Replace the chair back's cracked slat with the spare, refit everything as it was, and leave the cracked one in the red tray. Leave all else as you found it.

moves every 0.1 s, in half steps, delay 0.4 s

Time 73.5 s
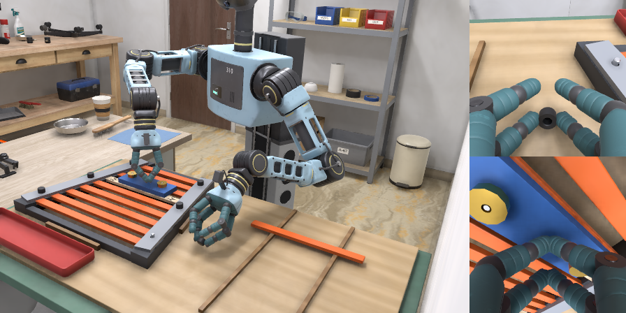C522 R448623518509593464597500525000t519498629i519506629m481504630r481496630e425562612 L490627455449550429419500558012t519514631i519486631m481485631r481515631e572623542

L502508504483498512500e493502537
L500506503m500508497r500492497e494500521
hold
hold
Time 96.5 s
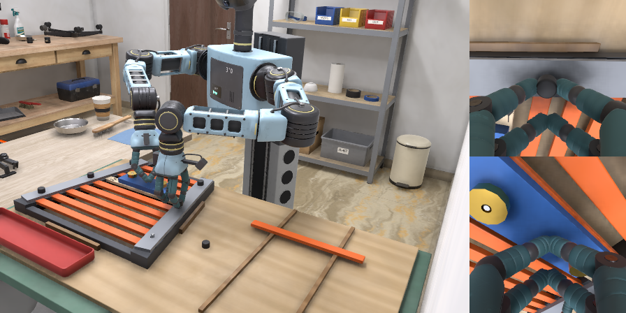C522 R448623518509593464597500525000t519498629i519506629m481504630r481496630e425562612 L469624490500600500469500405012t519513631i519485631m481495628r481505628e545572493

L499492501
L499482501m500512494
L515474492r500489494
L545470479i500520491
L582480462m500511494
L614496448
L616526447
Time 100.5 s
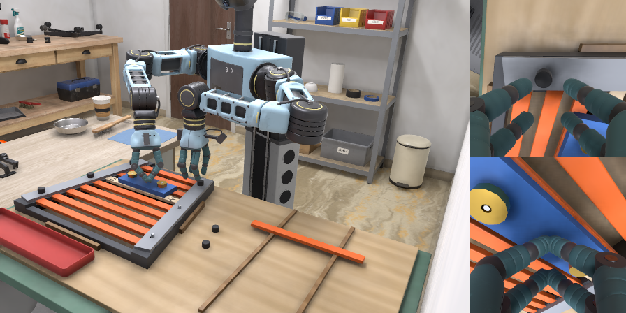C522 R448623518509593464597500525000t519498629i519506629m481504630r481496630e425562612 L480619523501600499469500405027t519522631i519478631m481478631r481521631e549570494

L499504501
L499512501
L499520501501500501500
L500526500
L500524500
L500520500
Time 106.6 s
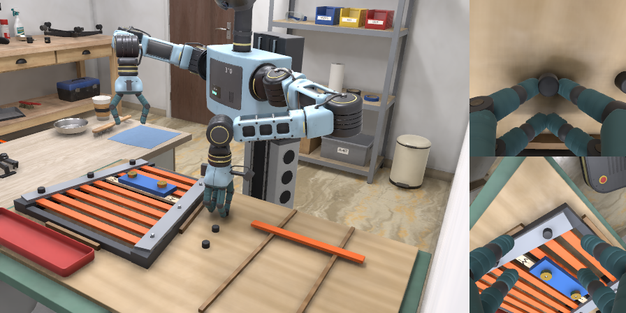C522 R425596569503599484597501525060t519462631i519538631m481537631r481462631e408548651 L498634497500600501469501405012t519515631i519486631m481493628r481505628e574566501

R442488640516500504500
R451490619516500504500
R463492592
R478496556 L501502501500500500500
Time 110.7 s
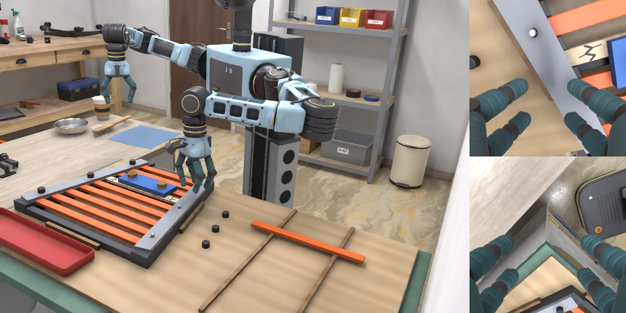C522 R406592613500600500597500525060t519462631i519538631m481537631r481462631e414552688 L481618503501600495441505581035t519525631i519474631m481475631r481525631e556569495

L447498519498646490500e436504501
L445500520498646490500e438500502
L448500520498642490500
L457498517498622490500
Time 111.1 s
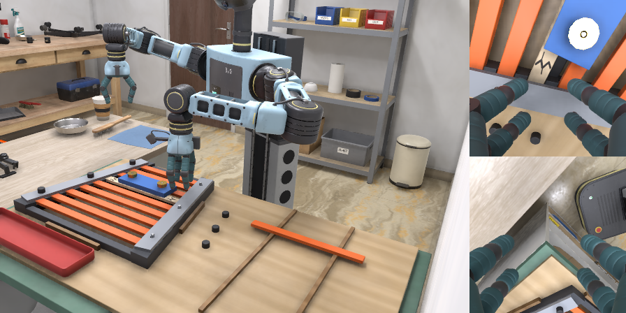C522 R406592613500600500597500525060t519462631i519538631m481537631r481462631e414552688 L472618506501600493521506598035t519525631i519474631m481475631r481525631e546570493

L468498514500594492500
L480498509500558494500
hold
hold
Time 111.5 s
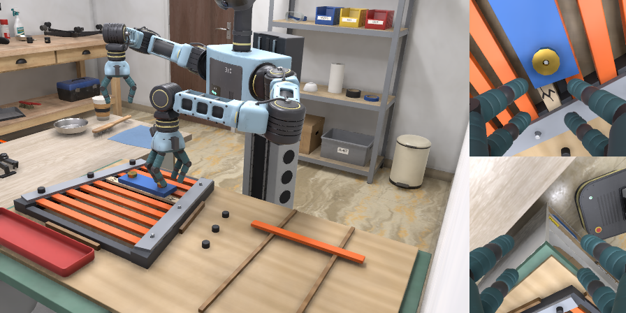C522 R406592613500600500597500525060t519462631i519538631m481537631r481462631e414552688 L462618509501600491591503542035t519525631i519474631m481475631r481525631e533570494

hold
hold
hold
hold
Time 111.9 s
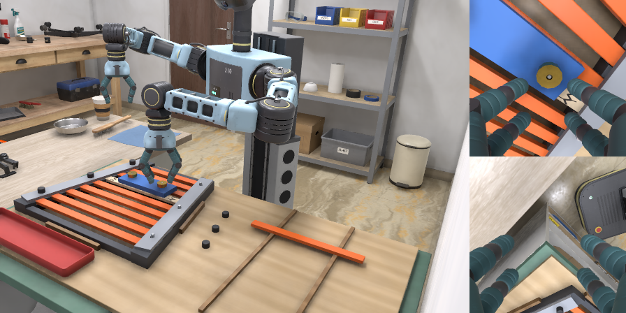C522 R406592613500600500597500525060t519462631i519538631m481537631r481462631e414552688 L458617510502600491599499511035t519525631i519474631m481475631r481525631e530570494

L503500500
L506498500
hold
L504498501
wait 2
L503510500
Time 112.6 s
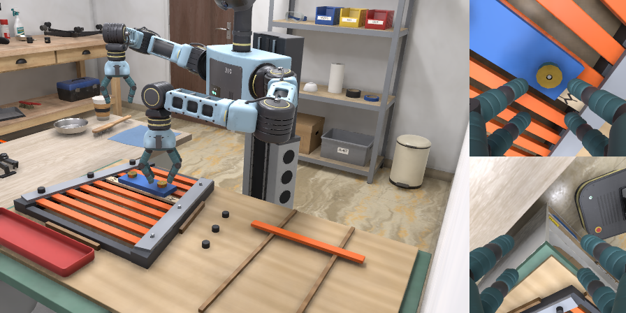C522 R406592613500600500597500525060t519462631i519538631m481537631r481462631e414552688 L458617510501600491600499510035t519525631i519474631m481475631r481525631e531570494

L504522498
L504528498
L503526500499500501500
L501520501
L501516501
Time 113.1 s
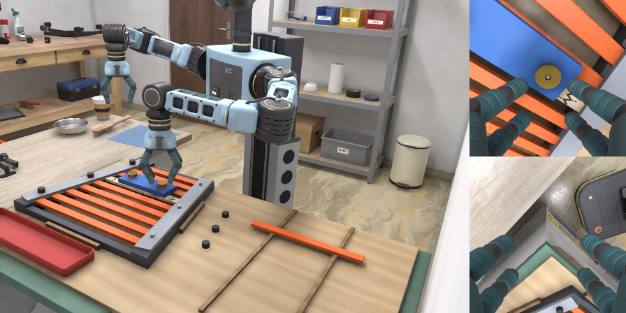C522 R406592613500600500597500525060t519462631i519538631m481537631r481462631e414552688 L458618510502600491600499510035t519525631i519474631m481475631r481525631e531570494

hold
hold
hold
hold
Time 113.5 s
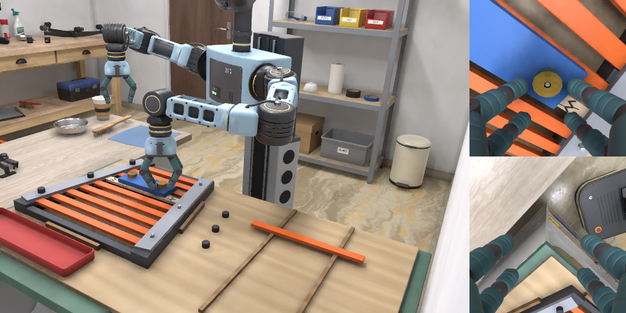C522 R406592613500600500597500525060t519462631i519538631m481537631r481462631e414552688 L459622510501600490600500510035t519525631i519474631m481475631r481525631e531571494

L503500500500498500500t500489500i500511500m500511500r500489500
L503500500500496500500
L504500501500490500500t500489500i500512500m500511500r500489500
L504500501500484500500t500493497i500511496m500510496r500490496
L507500501500470500500t500477488i500536479m500530481r500470481
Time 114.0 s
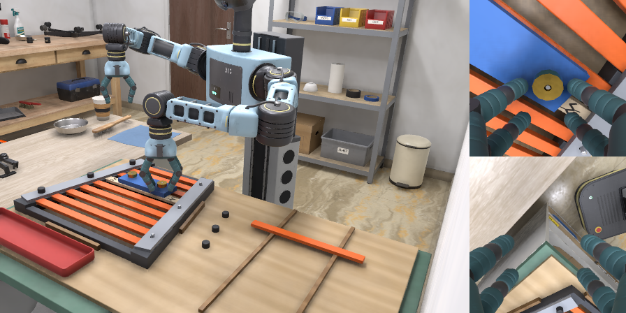C522 R406592613500600500597500525060t519462631i519538631m481537631r481462631e414552688 L459623510501600490600500510034t519525631i519475631m481476631r481525631e531572494

L509502503500452500500t500465475i500550456m500543460r500457460
L513500504500418500500t500464474i500551454r500463463
L517498508500388500500t500463473i500551452m500536463r500464463
L517498514500368500500t500463474
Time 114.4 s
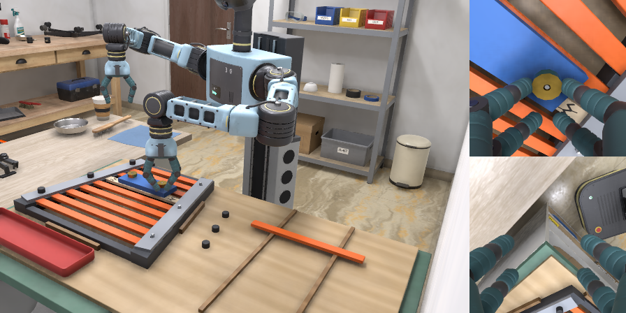C522 R406592613500600500597500525060t519462631i519538631m481537631r481462631e414552688 L459623510502600491599500516022t519519631i519480632m481489629r481511629e532572494

L515498517500358500500i500550451r500464463
L512498519500356500500m500536463
L509498520501354499500e496504502
L503498520501354499500e493500502
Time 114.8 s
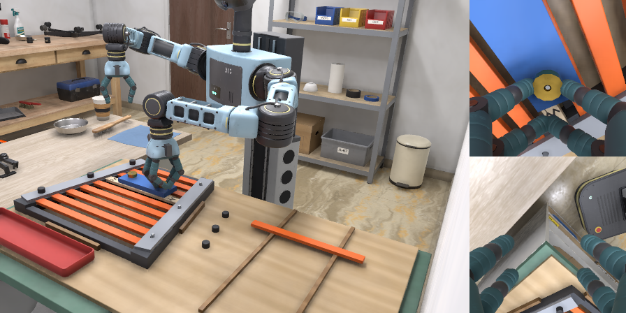C522 R406592613500600500597500525060t519462631i519538631m481537631r481462631e414552688 L461624511505600492581500559019t518518629i519482631m481496625r481505625e532572494

L499498521501354499500
L495498520500354500500
L492498517500354500500
L488498516500354500500
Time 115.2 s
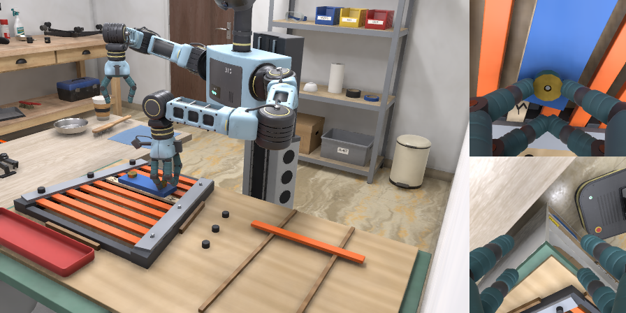C522 R406592613500600500597500525060t519462631i519538631m481537631r481462631e414552688 L463624514509600499512500599019t518518629i519482630m481496625r481505625e531574494

L486498512500352500500
L483498509500352500500
L482498505501354501500
L482496499500354503500
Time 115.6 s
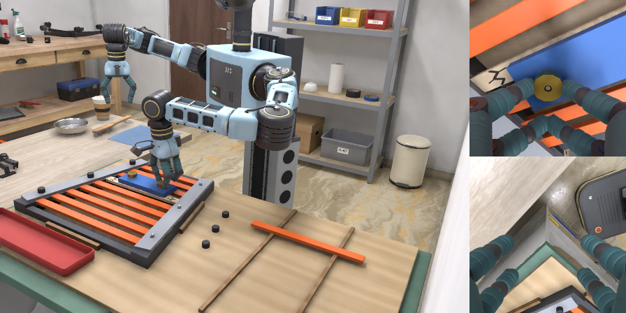C522 R406592613500600500597500525060t519462631i519538631m481537631r481462631e414552688 L462624518508600506435500576019t518518629i519482630m481496625r481505625e531574494

L483498495499354501500
L484498491500354500500e504494498
L485496486500354500500e504496498
L488496483499354501500e500500500
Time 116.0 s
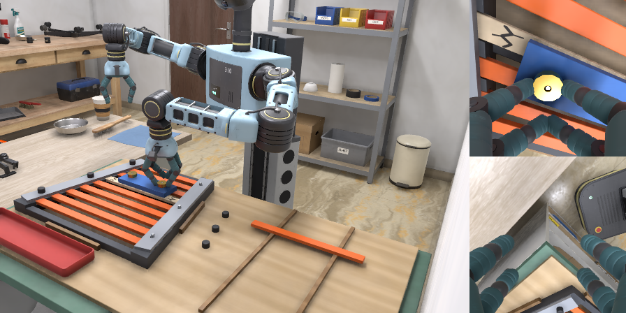C522 R406592613500600500597500525060t519462631i519538631m481537631r481462631e414552688 L458624519500599510400500493019t518518629i519482630m481496625r481505625e532576495

L492498482499354501500e500500500
L495498479499354501500
L501496479500354500500
L505496477500354500500
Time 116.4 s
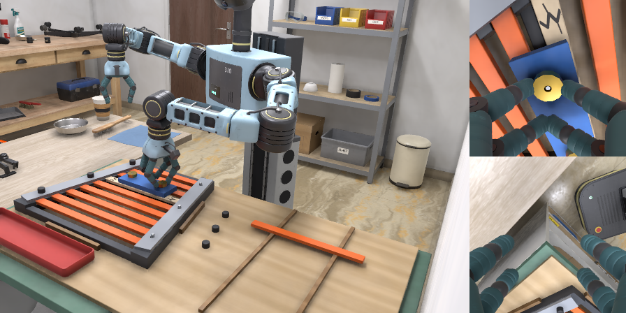C522 R406592613500600500597500525060t519462631i519538631m481537631r481462631e414552688 L455624518494600507430501429019t518518629i519482630m481496625r481505625e532576494

L508498480499360499500
L508498486499398499500
hold
hold
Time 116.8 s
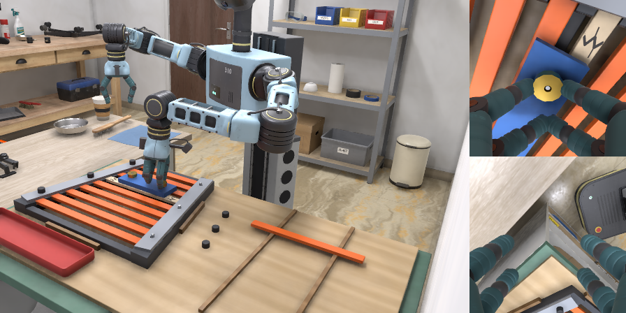C522 R406592613500600500597500525060t519462631i519538631m481537631r481462631e414552688 L454623514490600500505501400019t518518629i519482630m481496625r481505625e533576494

hold
hold
hold
L503496500499506501500t500479490i499533481m500522484r500478484
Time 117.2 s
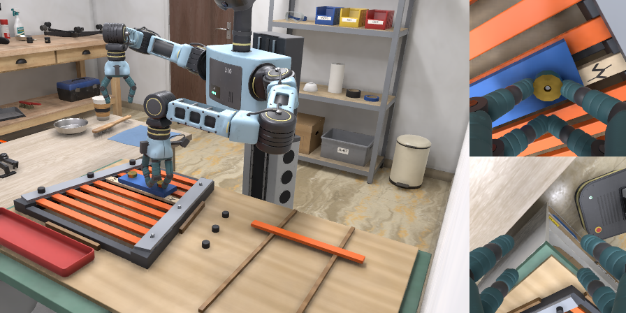C522 R406592613500600500597500525060t519462631i519538631m481537631r481462631e414552688 L454624512492600495556500417019t518518629i519482630m481496625r481505625e532576495

L503496503499514501500t499500500i500499500m500501500r500501500
L502496504500534500500t500502500i500498500m500498500r500502500
L500496508500556500500t500504500i500497500m500496500r500504500
L498494514500588500500t500504500i500497500m500496500
L498494517500614500500t500503500r500502500
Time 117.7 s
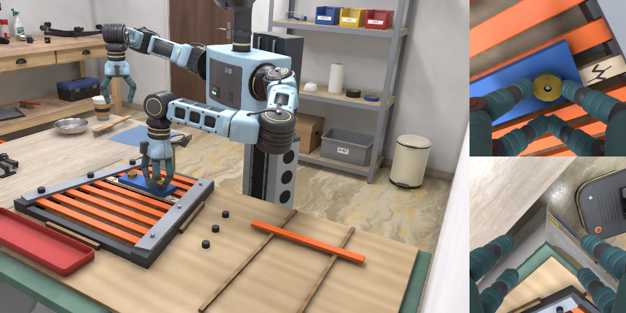C522 R406592613500600500597500525060t519462631i519538631m481537631r481462631e414552688 L454623512492600495555500417020t518518629i519481630m481495626r481505626e532576495

L501496520500632500500t500501500m500497501r500503501
L505498521500640500500t501500501m500490503r500510503
L509498520500644500500t501501501i500499500m500488504r500512504
L512498519500644500500m500488504r500512504e499492499
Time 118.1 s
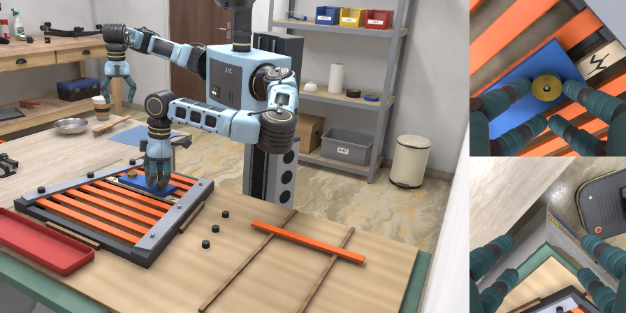C522 R406592613500600500597500525060t519462631i519538631m481537631r481462631e414552688 L454623514491600498523500403029t518522629i519477631m481491626r481509626e533576495

L517498516500644500500t500502500i500499500
L519498512501644501500t500501500m500495501r500505501
L522500509501646501500t500501501r500503501
L523500505501646501500
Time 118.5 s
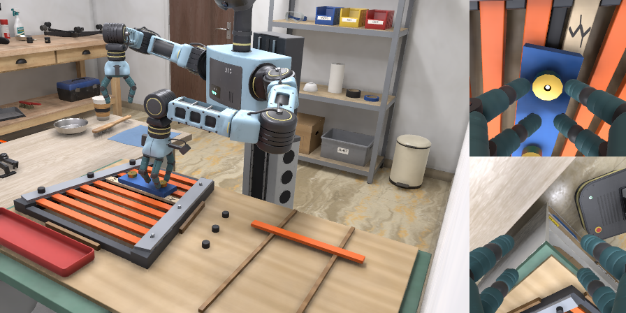C522 R406592613500600500597500525060t519462631i519538631m481537631r481462631e414552688 L454623516492600505456501410031t518523630i519476631m481484628r481516628e532576495

L521500501500646500500
L523498496500644500500m500499500
L521498492500644500500
L518498490500644500500
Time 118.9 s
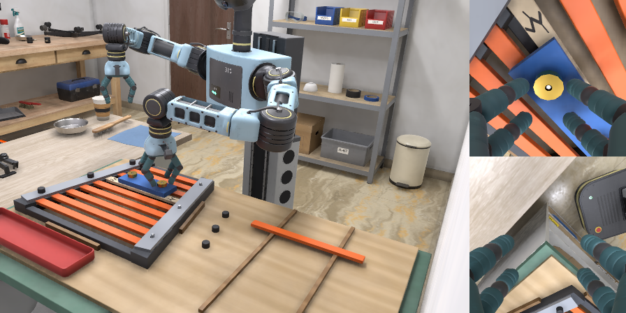C522 R406592613500600500597500525060t519462631i519538631m481537631r481462631e414552688 L457622519498600510402500481033t519525631i519475631m481476631r481524631e532575494

L517500485500646500500
L512500484500646500500
L509500481500644500500e499490499
L504498481500644500500e499488499
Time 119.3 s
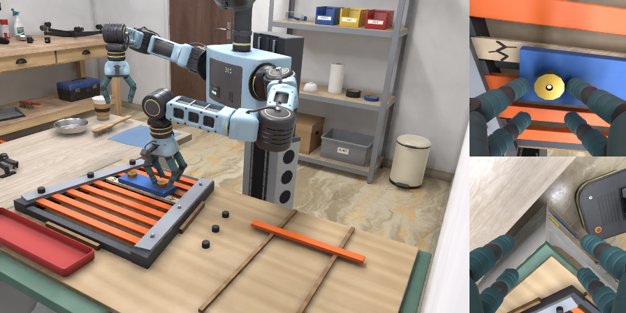C522 R406592613500600500597500525060t519462631i519538631m481537631r481462631e414552688 L461622518506600508419500559034t519525631i519475631m481475631r481525631e531575494

L499498480500644500500e499488499
L497498480500646500500
L492502482500646500500
L488502483500644500500
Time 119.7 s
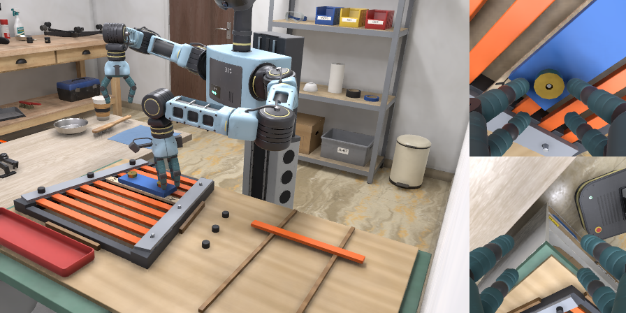C522 R406592613500600500597500525060t519462631i519538631m481537631r481462631e414552688 L463623516510600502479500598034t519525631i519475631m481475631r481525631e531574494

L484502488500644500500
L484502491500636500500
L489502495500600500500
hold
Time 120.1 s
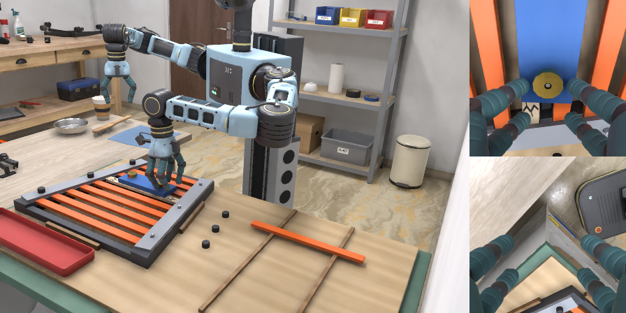C522 R406592613500600500597500525060t519462631i519538631m481537631r481462631e414552688 L462623512508600494557500582034t519525631i519475631m481475631r481525631e531572494

L499500501500522500500
hold
hold
hold
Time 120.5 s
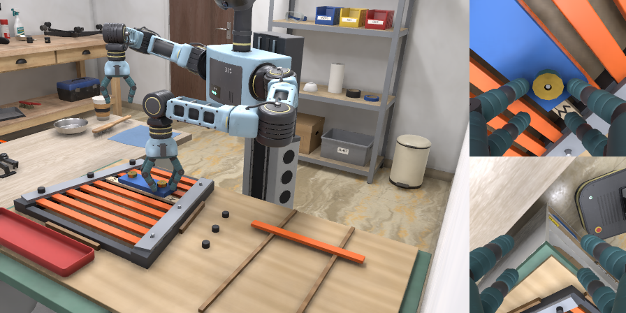C522 R406592613500600500597500525060t519462631i519538631m481537631r481462631e414552688 L459623510502600491598500521034t519525631i519475631m481475631r481525631e532572494

L503498500500498500500t500487500i500512500m500511500r500488500
L503498500500494500500
L503498500500490500500t500492500i500511500m500511501r500489500
L503500500500484500500t500500499i500499499m500504500
L504500501500470500500t500494498i500505498r500498499
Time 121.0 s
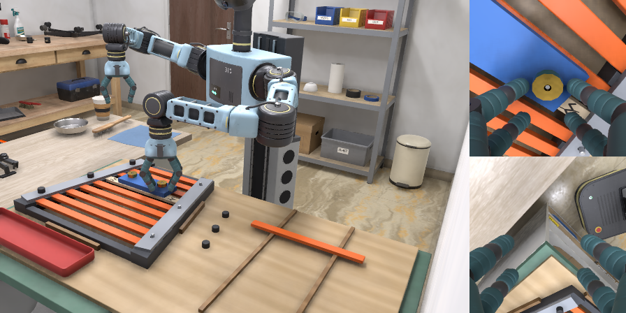C522 R406592613500600500597500525060t519462631i519538631m481537631r481462631e414552688 L459623510501600491599500511034t519525631i519475631m481475631r481525631e532572494

L509500503500452500500t500479491i500527487m500521489r500478488
L513498507500418500500t500466482i500544472m500538473r500462472
L516498509500388500500t500461475i500551460m500542464r500459463
L515498514499366499500t500463477i500549462m500535470r500466470
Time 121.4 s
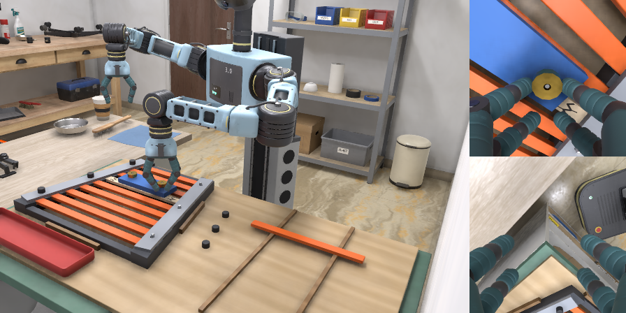C522 R406592613500600500597500525060t519462631i519538631m481537631r481462631e414552688 L459623510502600491598500518024t518520632i519479632m481486631r481513631e531572494

L513498515499358499500t500464478i500549463m500534471r500467471e497500500
L510498518499354499500r500467472
L506498520499352501500i500548464m500534472
L502498521499352501500
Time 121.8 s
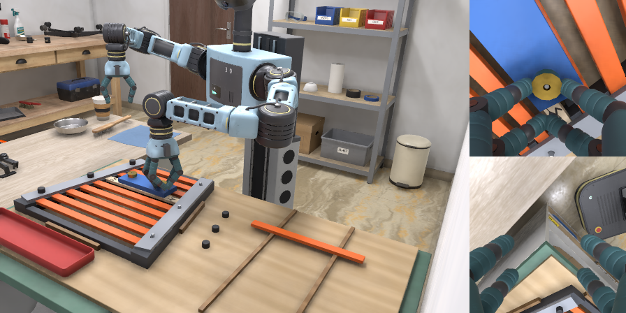C522 R406592613500600500597500525060t519462631i519538631m481537631r481462631e414552688 L461623511505600493585499553020t518517631i519481631m481494627r481504627e531573494

L498498520500352500500
L494498519500352500500
L491498516500352500500t501465479m500533473r500468473
L488498513500352500500
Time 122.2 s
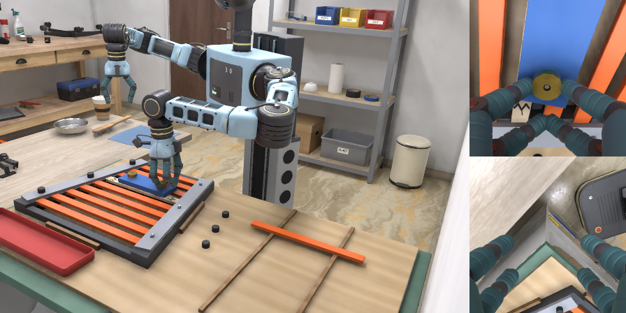C522 R406592614500600500597500525060t519462631i519538631m481537631r481462631e414552688 L463623514510600498521500598020t518517631i519481631m481494627r481503627e531573494

L485498510500352500500
L483498506500352500500
L482498502500352500500e500498500
L481498496500352500500
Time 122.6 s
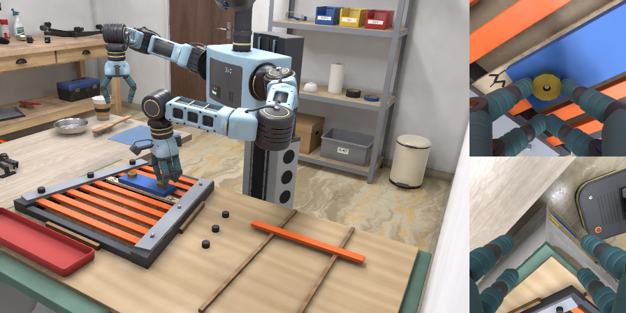C522 R406592614500600500597500525060t519462631i519538631m481537631r481462631e414552688 L462623518508600506442500581020t518517631i519481631m481494627r481503627e531575495

L483498492499352501500
L486498489499352501500
L488498486500352500500
L491498483500352500500
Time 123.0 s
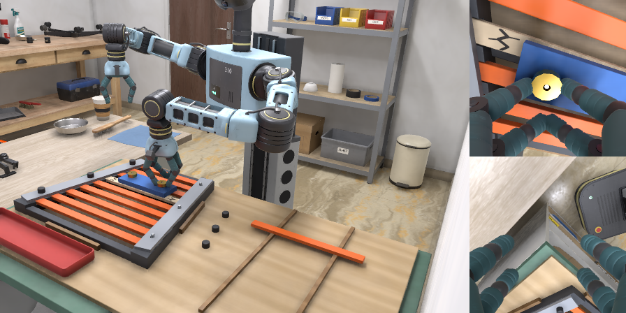C522 R406592614500600500597500525060t519462631i519538631m481537631r481462631e414552688 L458623519502599510401500512020t519517631i519481631m481494627r481503627e531576495

L494498480500352500500
L498498479500354500500
L502498480500354500500
L508498480500352500500e497498500
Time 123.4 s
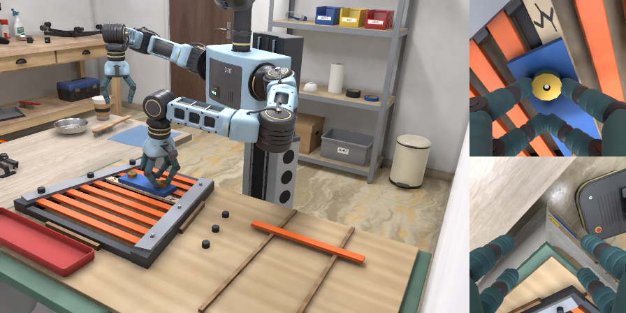C522 R406592613500600500597500525060t519462631i519538631m481537631r481462631e414552688 L455623518494600507424500435020t519517631i519481631m481494627r481503627e532576495

L509498481499360499500
L509498487499398499500
hold
hold
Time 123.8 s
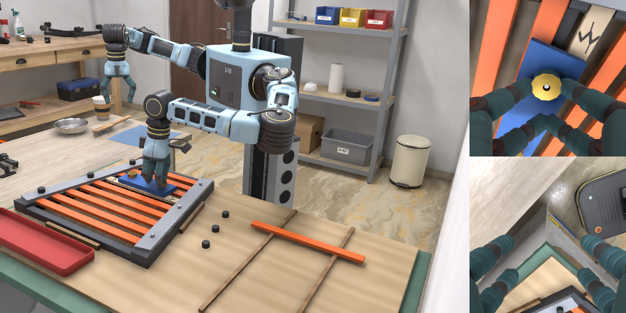C522 R406592613500600500597500525060t519462631i519538631m481537631r481462631e414552688 L453623515490600501497501400020t519517631i519481631m481494627r481503627e532577495

hold
L503498503500498500500
hold
hold
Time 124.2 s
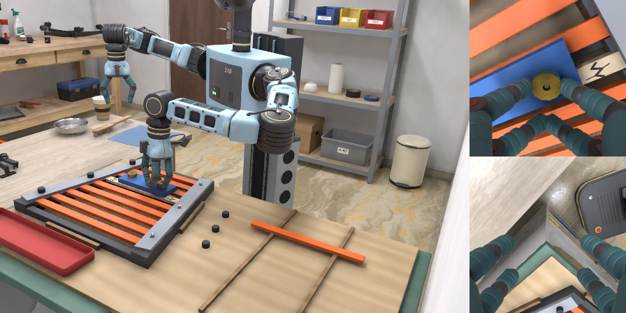C522 R406592613500600500597500525060t519462631i519538631m481537631r481462631e414552688 L454623512493600495557500418020t519517631i519481631m481494627r481503627e532576495

hold
L503498503500506500500t500481492i500529487m500519489r500482489
L502498504500514500500t500499500i500499500m500501500r500501500
L500496506500534500500t500502500i500498500m500498500r500502500
L499496510500556500500t500504500i500496500m500496500r500504500
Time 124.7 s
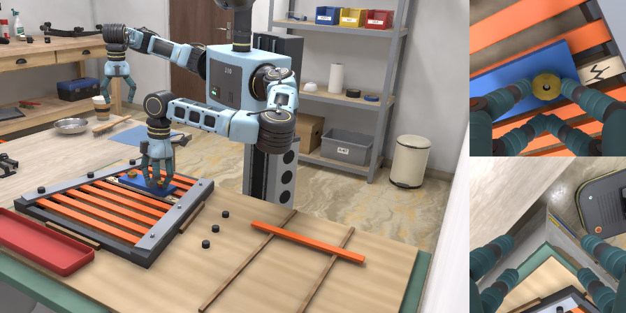C522 R406592613500600500597500525060t519462631i519538631m481537631r481462631e414552688 L454623512493600495559500419020t519517631i519481631m481494627r481503627e532576495

L498494514500588500500t500508499i500493499m500488501r500512501
L496494519500616500500t500508499i500493499m500487502r500515503
L501496520500634500500t500504499i500497499m500487502r500514503
L505498521501642501500i500501500m500492502r500510502
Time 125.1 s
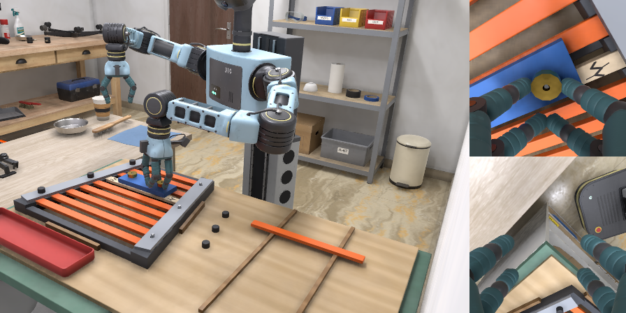C522 R406592613500600500597500525060t519462631i519538631m481537631r481462631e414552688 L454623512492600495549500413025t519519632i519478632m481492628r481506627e532576495

L509498520501644501500t500499500m500495501
L512498519501646501500i500502500m500497501r500504501
L515498517500646500500
L517500514500646500500e496490499
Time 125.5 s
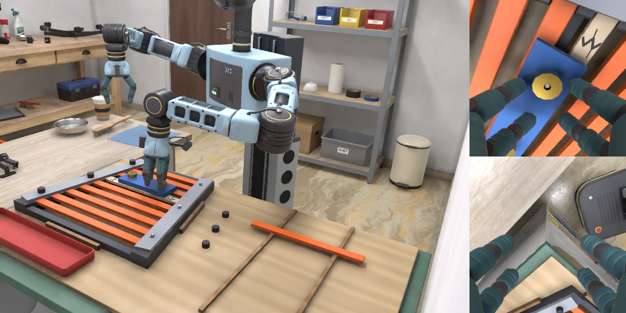C522 R406592613500600500597500525060t519462631i519538631m481537631r481462631e414552688 L454622515491600501487500401038t519526631i519472631m481479630r481520630e532576495

L522500509500646500500e496488499
L523500505500644500500m500499500e499492499
L524498501501644501500
L523498496501646501500
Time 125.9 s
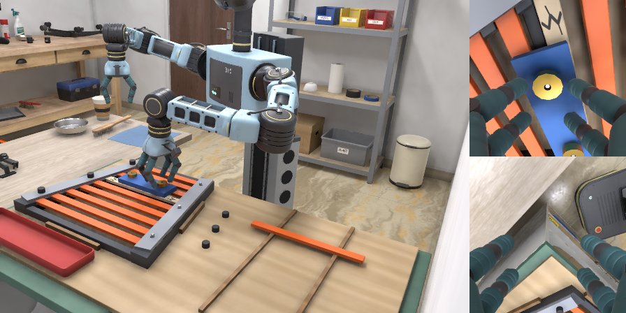C522 R406592613500600500597500525060t519462631i519538631m481537631r481462631e414552688 L456622518495600508418500442035t519525631i519474631m481476631r481524631e532576495

L521498492500646500500
L518500490500646500500
L517500485500646500500
L512500484500646500500
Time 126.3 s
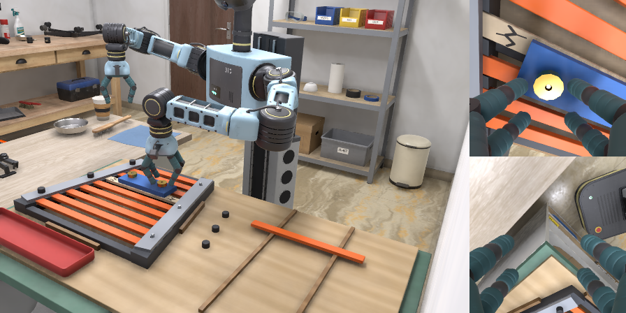C522 R406592613500600500597500525060t519462631i519538631m481537631r481462631e414552688 L459622519502600509402500520035t519525631i519474631m481475631r481525631e532575494

L509498481500646500500
L505498480500646500500
L499498480500646500500
L497500480500646500500
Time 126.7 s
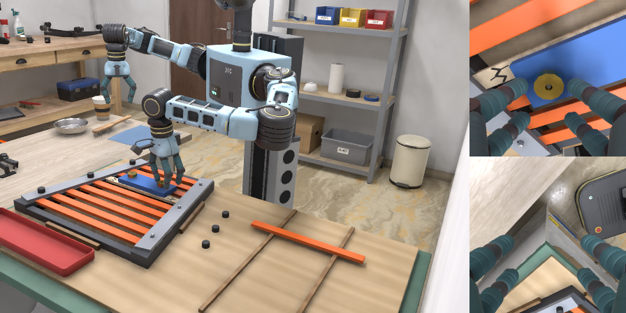C522 R406592613500600500597500525060t519462631i519538631m481537631r481462631e414552688 L462622517508600505449500586035t519525631i519474631m481475631r481525631e531574494

L492500482500646500500
L488502483500644500500e501488499
L486502489500644500500
L483502492500638500500
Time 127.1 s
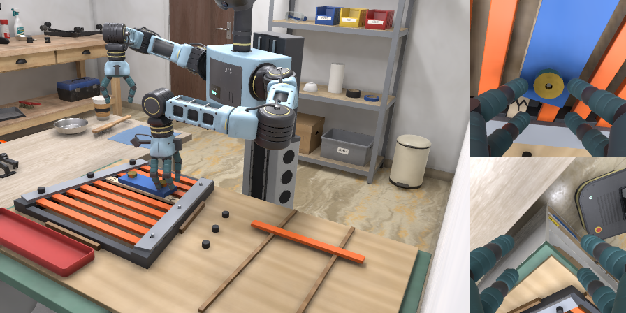C522 R406592613500600500597500525060t519462631i519538631m481537631r481462631e414552688 L462622513509600497529500596035t519525631i519474631m481475631r481525631e531574494

L489502495500600500500
L494502497500556500500
hold
hold
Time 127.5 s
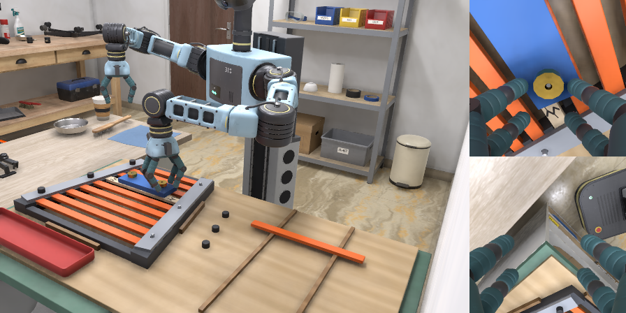C522 R406592613500600500597500525060t519462631i519538631m481537631r481462631e414552688 L460623510504600492590500544035t519525631i519474631m481475631r481525631e531572494

hold
hold
L501498501500498500500t500489500i500512500m500512500r500488500
L503498503500494500500
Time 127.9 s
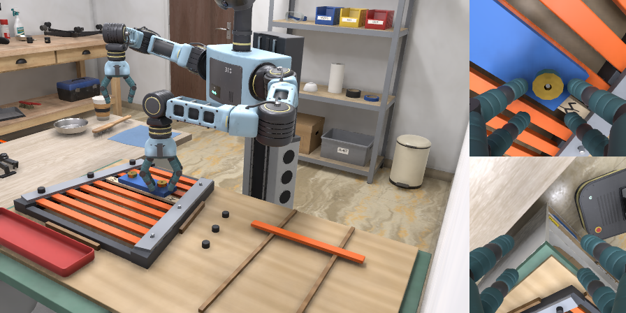C522 R406592613500600500597500525060t519462631i519538631m481537631r481462631e414552688 L459623510501600491599500511035t519525631i519474631m481475631r481525631e531572494

L503498503499490501500t500489500i500512500m500511500r500489500
L504498501499484501500t500490496i500517493m500515493r500485493
L506500503500470500500t500475485i500540474m500534476r500466476
L509500503500452500500t500463473i500552451m500544456r500456456
L513498507500418500500m500537463r500463463
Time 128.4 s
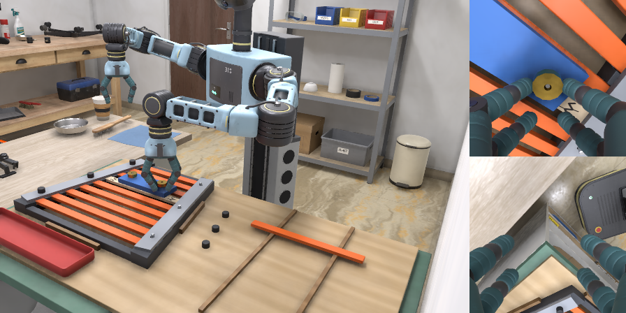C522 R406592613500600500597500525060t519462631i519538631m481537631r481462631e414552688 L459623510502600491599499513023t519519632i519480632m481484631r481516631e531572494

L516496509500388500500t500463474i500550451m500536463r500464463
L517496514500368500500m500536463
L515496517500358500500r500463462
L511496521500356500500
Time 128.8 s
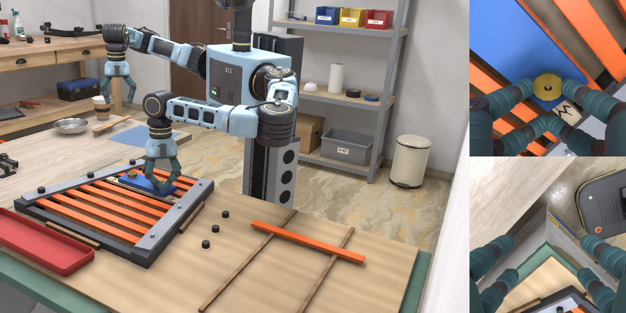C522 R406592613500600500597500525060t519462631i519538631m481537631r481462631e414552688 L460623510503600491595500531020t519518629i519482631m481495625r481504626e531572494

L508496521500354500500
L502496521500354500500e497500500
L498496523500352500500
L494496521500352500500
